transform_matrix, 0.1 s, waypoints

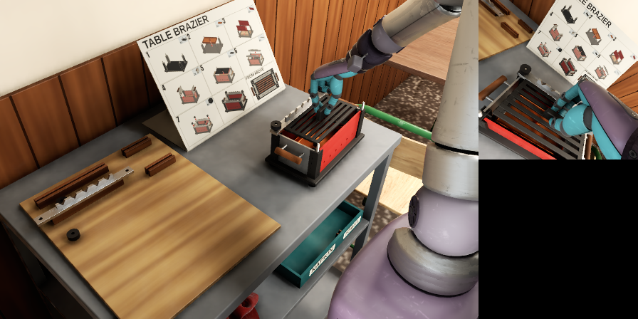R 460 -241 140, -2 7 -100, 99 17 -1, 7, tips 15 34 126, 21 57 127, 3 55 126, -10 40 66, -21 39 60. Base. Camera -28 526 738, 54 -53 -65, -71 -71 0
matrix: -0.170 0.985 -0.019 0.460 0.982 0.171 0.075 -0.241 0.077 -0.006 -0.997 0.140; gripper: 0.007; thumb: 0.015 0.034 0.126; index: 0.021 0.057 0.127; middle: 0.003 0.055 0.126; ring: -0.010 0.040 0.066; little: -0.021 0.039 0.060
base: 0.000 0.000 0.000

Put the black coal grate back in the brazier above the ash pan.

matrix: -0.174 0.985 -0.018 0.460 0.982 0.175 0.075 -0.240 0.077 -0.005 -0.997 0.116; gripper: 0.000; thumb: 0.014 0.050 0.121; index: 0.021 0.049 0.124; middle: 0.004 0.045 0.120
